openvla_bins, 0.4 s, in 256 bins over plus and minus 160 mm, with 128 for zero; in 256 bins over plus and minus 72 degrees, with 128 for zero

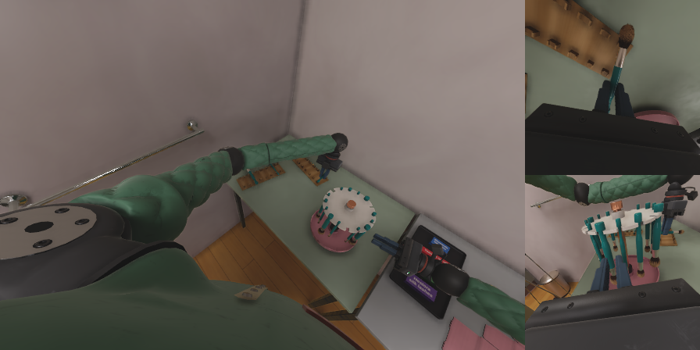R 415 235 636, -78 -41 48, 62 -61 49, 13. L 328 4 947, -9 74 67, 75 49 -44, 12. Base. Camera 1565, -1 -64 -77

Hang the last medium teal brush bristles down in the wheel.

164 80 168 121 120 96 42 113 140 105 110 94 104 21 128 128 128
